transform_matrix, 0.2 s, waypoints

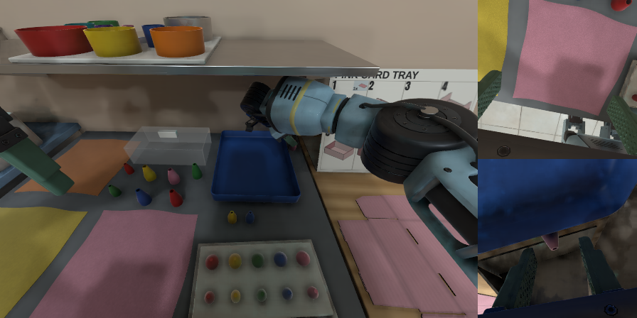R 678 -168 54, 21 -65 -73, 98 15 15, 44. L 327 283 237, 0 0 -100, 0 -100 0, 110. Base. Head 2 44. Camera 216 2 391, 72 2 -70, 3 -100 0
right matrix: -0.007 0.977 0.211 0.678 0.747 0.145 -0.648 -0.168 -0.664 0.154 -0.731 0.054; gripper: 0.044
left matrix: 1.000 0.002 0.001 0.327 0.002 -1.000 0.000 0.283 0.001 0.000 -1.000 0.237; gripper: 0.110
base: 0.000 0.000 0.000
head: 0.029 0.770

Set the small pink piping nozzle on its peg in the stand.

right matrix: -0.002 0.990 0.138 0.679 0.769 0.089 -0.632 -0.173 -0.639 0.105 -0.762 0.046
